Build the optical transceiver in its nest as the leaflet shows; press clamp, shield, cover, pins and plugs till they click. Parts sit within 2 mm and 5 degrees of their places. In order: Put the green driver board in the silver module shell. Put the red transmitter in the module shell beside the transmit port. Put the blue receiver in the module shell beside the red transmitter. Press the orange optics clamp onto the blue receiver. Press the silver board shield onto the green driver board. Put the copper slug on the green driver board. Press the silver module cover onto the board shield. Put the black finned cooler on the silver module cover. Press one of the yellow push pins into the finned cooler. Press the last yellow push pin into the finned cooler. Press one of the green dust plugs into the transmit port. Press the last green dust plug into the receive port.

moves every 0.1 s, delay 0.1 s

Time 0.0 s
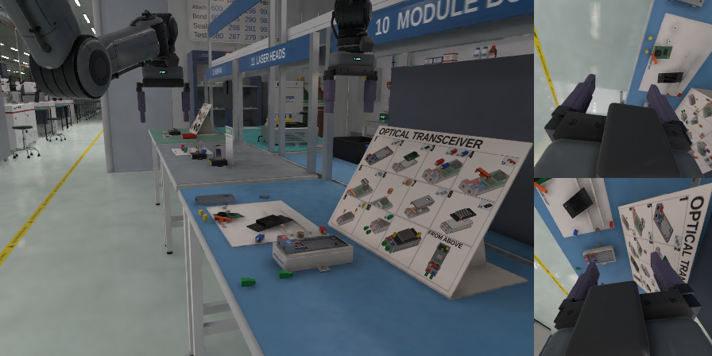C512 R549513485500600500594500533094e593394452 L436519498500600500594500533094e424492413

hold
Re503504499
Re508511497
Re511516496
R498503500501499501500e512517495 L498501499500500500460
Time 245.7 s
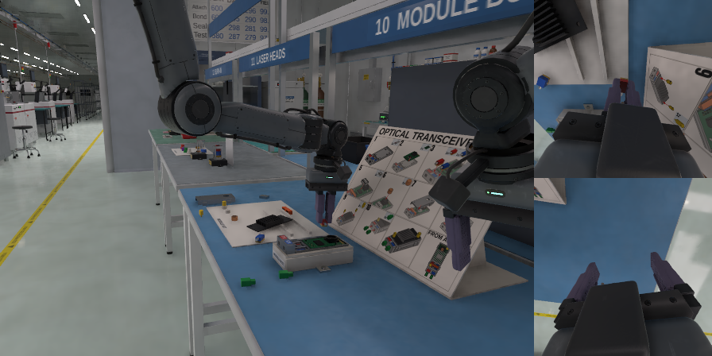C512 R571554358523597513563496422094e533491273 L535576486497600500600503504013e462509435

L486480472499531500500
L484489468499533499500
L483496467499534499500
L483499467500534499500
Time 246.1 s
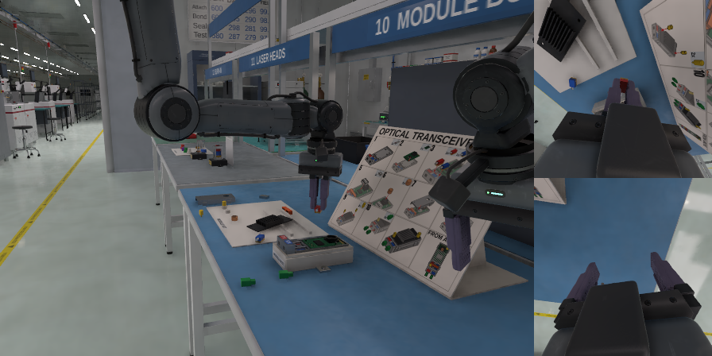C512 R571554357523597513563496422094e533491273 L529568474499600500591501458013e452511426

L484500467500534499500
L483501466499533499500e481498480
L483501466499531500500e480497482
L483502468500526500500e478497487
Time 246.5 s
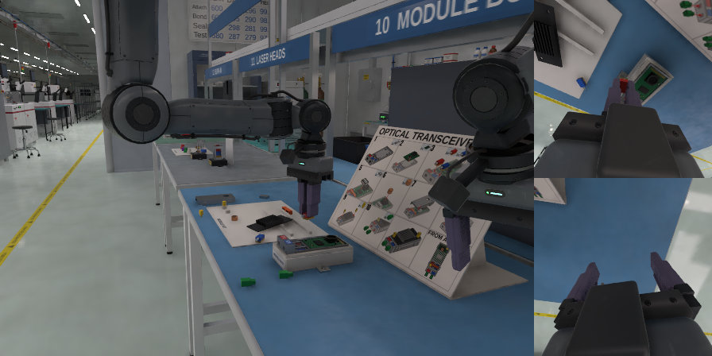C512 R571554357523597513563496422094e533491273 L522568459500600501558500419013e442510418

L485504473500520500500
L490506482500513500500
L495507490499507500500
L499507496499503499500
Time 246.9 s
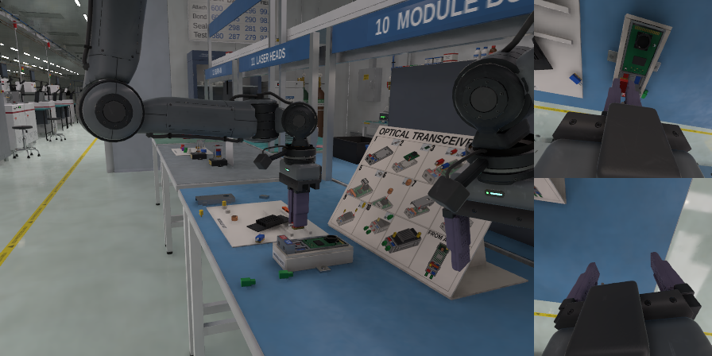C512 R571554357523597513563496422094e533491273 L517570449500600501534501406013e435509416

L500507499
L500506500
L500505500
hold
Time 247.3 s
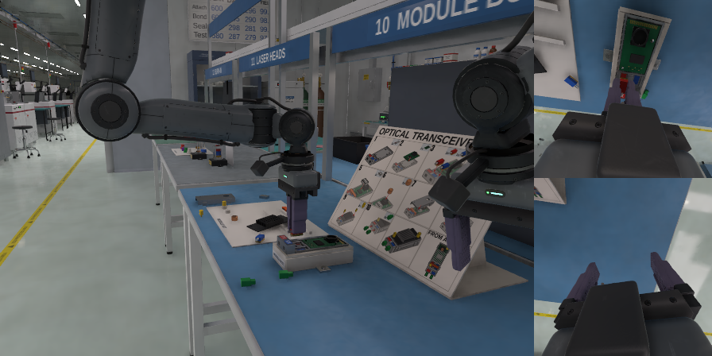C512 R571554358523597513563496422094e533491273 L516573449501600500533500405013e434509418

L500501500
hold
hold
hold
L501501500501500501500
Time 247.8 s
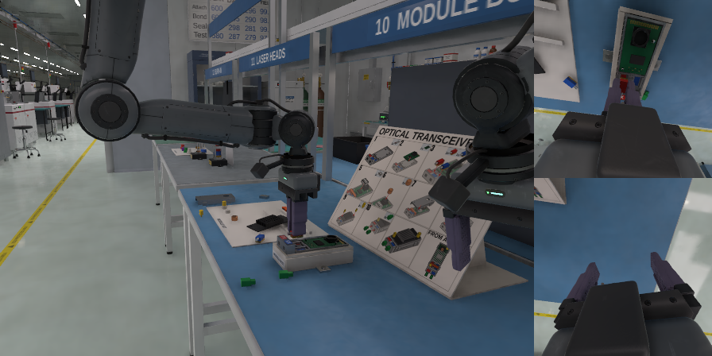C512 R571554357523597513563496422094e533491273 L516574449501600500533500406013e434509418

L501504500
L501505501501501501500
L500504500
L500504500
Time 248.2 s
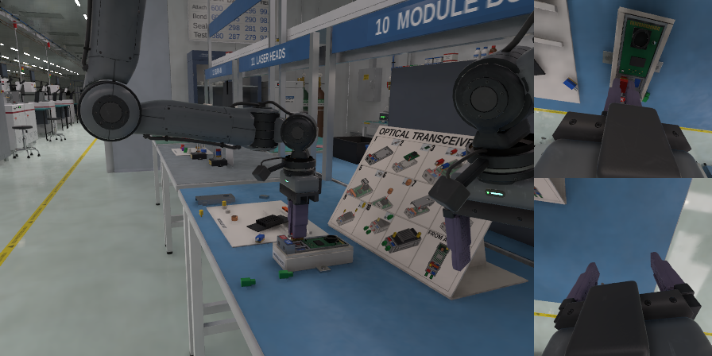C512 R571554358523597513563496422094e533491273 L517575449500600502532502405013e434509421

L499504500
L499504500
L499504500
L500504500
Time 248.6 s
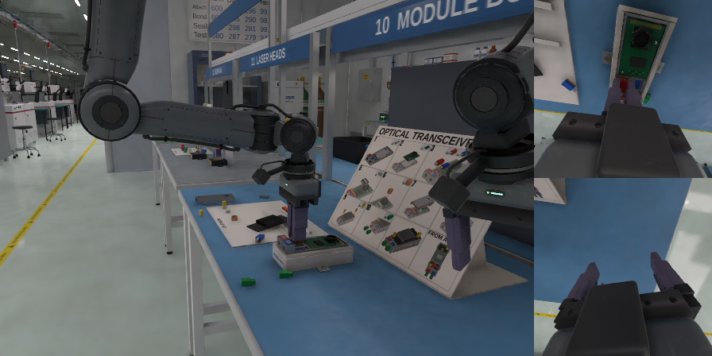C512 R571554357523597513563496422094e533491273 L516577449500600502532501405013e433509423

L500504500
hold
L500500500
hold
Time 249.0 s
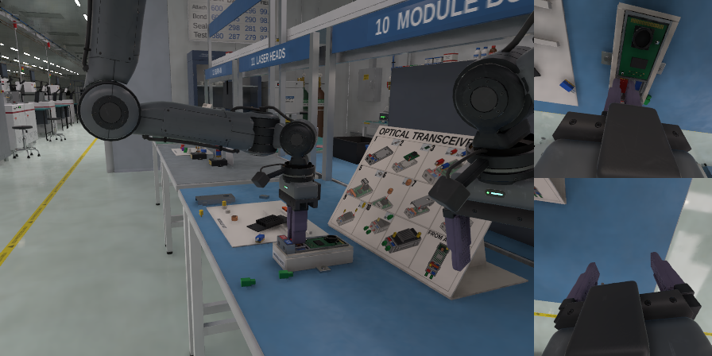C512 R571554357523597513563496422094e533491273 L516578449500600502532502405013e433509423

hold
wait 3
L500499500
L500498500
L500496500
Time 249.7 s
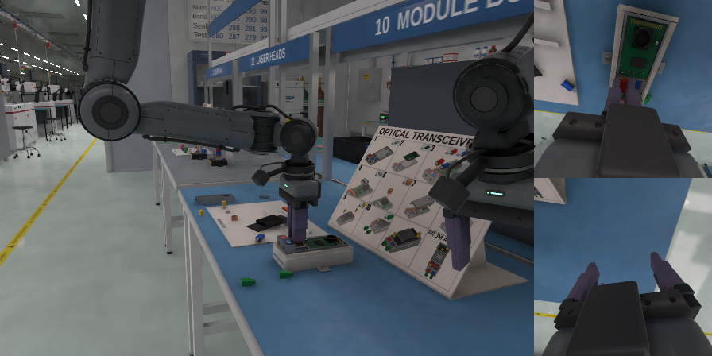C512 R571554357523597513563496422094e533491273 L517577449500600502532501405013e433509423

L500494500
L500493500
L500494500
L500496500
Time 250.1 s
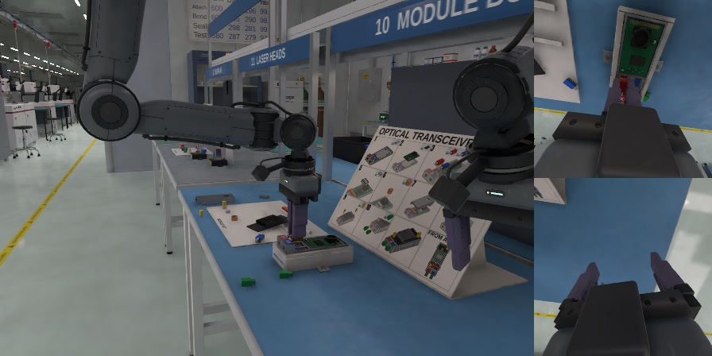C512 R571554357523597513563496422094e533491273 L516574449500600502532501405013e434509421

hold
hold
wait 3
L501502500500500499500
L501504500
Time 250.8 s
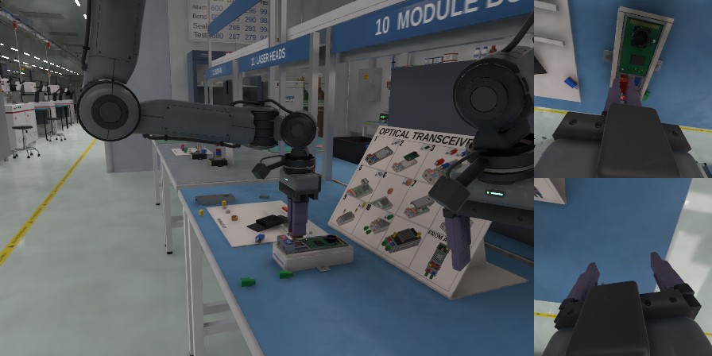C512 R571554357523597513563496422094e533491273 L517574449500600502532501405013e434509420

L500504500
L500504500
L500504499
L499504500
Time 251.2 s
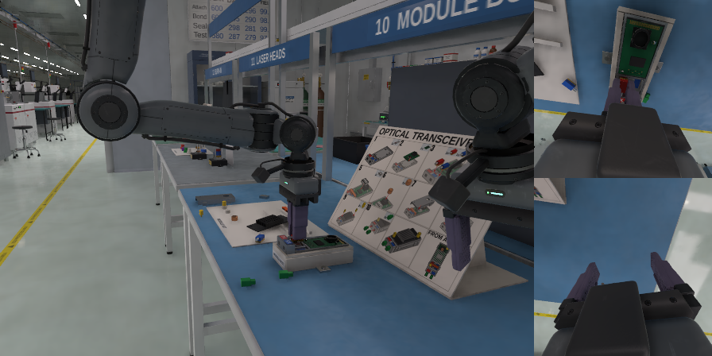C512 R571554357523597513563496422094e533491273 L517576448501600502532501405013e433509422

L499504500
L500504500
L500504500
hold
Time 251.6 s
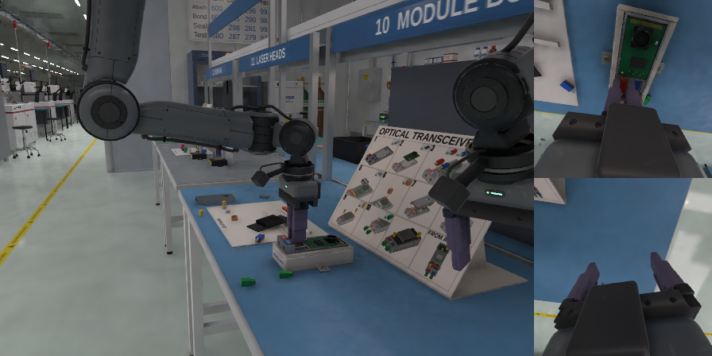C512 R571554357523597513563496422094e533491273 L517578448501600502532501405013e433509423

L500501500
hold
hold
L500500500500500500510
L500500500500500500506
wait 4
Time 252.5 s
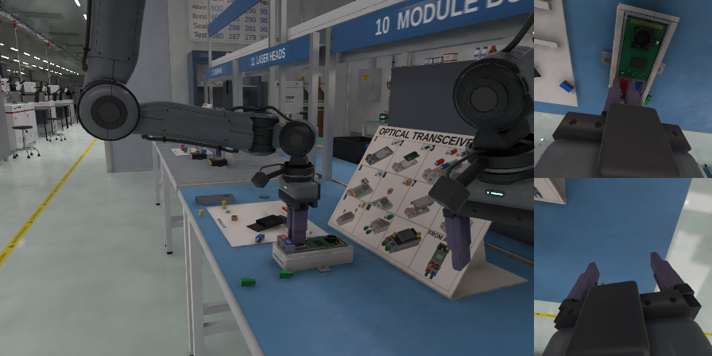C512 R571554357523597513563496422094e533491273 L517578448501600502532501405019e433509423

hold
hold
L500492500500499500500
L498484502500496500500
L491480512499488500500
